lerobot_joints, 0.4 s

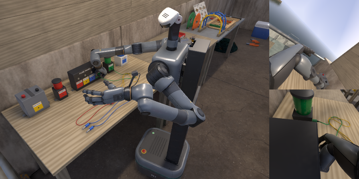R joints 74 11 -57 41 -131 100 -5, 651 -13 38, 46 10 -88, -56 -73 -38, 2, tips 11 34 105, 25 59 110, 6 45 63, -14 43 57. L joints -57 14 86 138 -77 41 -117, 244 509 408, 97 -21 -10, -21 -98 -1, 96, tips 17 13 122, 29 -106 123, 6 -107 125, -18 -107 121. Torso joints 626. Base. Camera -196 1008 898, 35 -71 -61, -90 -44 0
{"right_j1.pos": 73.8, "right_j2.pos": 11.5, "right_j3.pos": -56.6, "right_j4.pos": 41.2, "right_j5.pos": -131.4, "right_j6.pos": 99.8, "right_j7.pos": -4.8, "right_grip.pos": 2, "right_thumb_x.pos": 11.0, "right_thumb_y.pos": 33.6, "right_thumb_z.pos": 105.5, "right_index_x.pos": 25.0, "right_index_y.pos": 59.2, "right_index_z.pos": 109.6, "right_middle_x.pos": 5.6, "right_middle_y.pos": 44.9, "right_middle_z.pos": 62.8, "right_ring_x.pos": -13.5, "right_ring_y.pos": 42.5, "right_ring_z.pos": 56.5, "left_j1.pos": -56.5, "left_j2.pos": 14.2, "left_j3.pos": 85.8, "left_j4.pos": 138.4, "left_j5.pos": -76.8, "left_j6.pos": 40.7, "left_j7.pos": -116.7, "left_grip.pos": 100, "left_thumb_x.pos": 16.9, "left_thumb_y.pos": 12.6, "left_thumb_z.pos": 122.0, "left_index_x.pos": 29.1, "left_index_y.pos": -106.0, "left_index_z.pos": 123.5, "left_middle_x.pos": 5.6, "left_middle_y.pos": -106.9, "left_middle_z.pos": 124.6, "left_ring_x.pos": -18.0, "left_ring_y.pos": -107.0, "left_ring_z.pos": 121.0, "t1.pos": 626.5, "forward.pos": 0.0, "left.pos": 0.0, "turn_left.pos": 0.0}

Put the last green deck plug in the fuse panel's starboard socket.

{"right_j1.pos": 73.8, "right_j2.pos": 11.5, "right_j3.pos": -56.6, "right_j4.pos": 41.3, "right_j5.pos": -131.3, "right_j6.pos": 100.0, "right_j7.pos": -4.8, "right_grip.pos": 11, "right_thumb_x.pos": 14.2, "right_thumb_y.pos": 27.9, "right_thumb_z.pos": 106.4, "right_index_x.pos": 25.1, "right_index_y.pos": 64.7, "right_index_z.pos": 108.6, "right_middle_x.pos": 5.6, "right_middle_y.pos": 44.9, "right_middle_z.pos": 68.8, "right_ring_x.pos": -13.5, "right_ring_y.pos": 41.5, "right_ring_z.pos": 61.5, "left_j1.pos": -56.5, "left_j2.pos": 14.2, "left_j3.pos": 85.9, "left_j4.pos": 138.3, "left_j5.pos": -76.8, "left_j6.pos": 40.7, "left_j7.pos": -116.7, "left_grip.pos": 100, "left_thumb_x.pos": 16.9, "left_thumb_y.pos": 12.6, "left_thumb_z.pos": 122.0, "left_index_x.pos": 29.1, "left_index_y.pos": -106.0, "left_index_z.pos": 123.5, "left_middle_x.pos": 5.6, "left_middle_y.pos": -106.9, "left_middle_z.pos": 124.6, "left_ring_x.pos": -18.0, "left_ring_y.pos": -107.0, "left_ring_z.pos": 121.0, "t1.pos": 626.4, "forward.pos": -0.1, "left.pos": 0.0, "turn_left.pos": 0.0}
